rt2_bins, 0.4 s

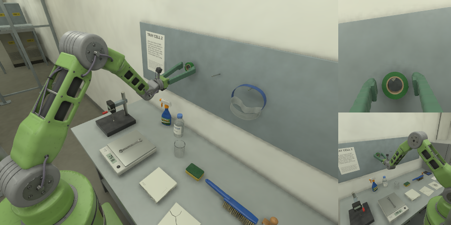R 930 150 511, 99 0 16, 0 -100 0, 80. Camera 168 -497 883, 56 59 -58, 73 -68 2

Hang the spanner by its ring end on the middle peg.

0 61 130 126 131 150 137 109
